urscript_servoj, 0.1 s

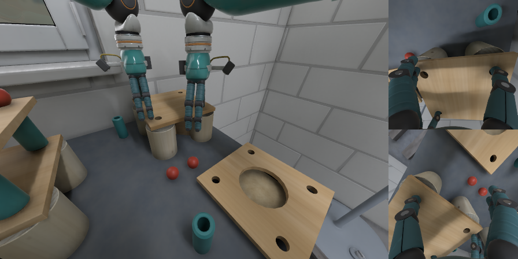R joints 90 23 -73 62 86 -89 -113, 526 -11 134, -9 -2 -100, -98 19 8, 126, tips 0 -72 147, 12 74 147, -12 74 147. L joints 98 42 -96 65 -72 74 63, 565 156 138, -7 -2 -100, 92 38 -8, 126, tips 0 81 142, 12 -74 147, -12 -74 147. Torso joints 474. Base. Head 0 34. Camera 197 0 303, 82 0 -57, 0 -100 0
servoj([1.5773, 0.3996, -1.2715, 1.0756, 1.5084, -1.5490, -1.9637]) # right
rq_move(0) # right
set_thumb([0.000, -0.072, 0.147]) # right
set_index([0.012, 0.074, 0.147]) # right
set_middle([-0.012, 0.074, 0.147]) # right
servoj([1.7099, 0.7247, -1.6741, 1.1348, -1.2621, 1.2916, 1.0911]) # left
rq_move(0) # left
set_thumb([0.000, 0.081, 0.142]) # left
set_index([0.012, -0.074, 0.147]) # left
set_middle([-0.012, -0.074, 0.147]) # left
set_torso([0.474])
set_base([0.000, 0.000, 0.0000])
set_head([0.0028, 0.6009])

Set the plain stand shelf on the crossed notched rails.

servoj([1.5891, 0.4094, -1.2615, 1.0869, 1.5160, -1.5689, -1.9450]) # right
set_thumb([0.000, -0.072, 0.146]) # right
set_middle([-0.012, 0.073, 0.147]) # right
servoj([1.7281, 0.7391, -1.6721, 1.1504, -1.2615, 1.3065, 1.1116]) # left
set_base([0.000, 0.000, -0.0001])
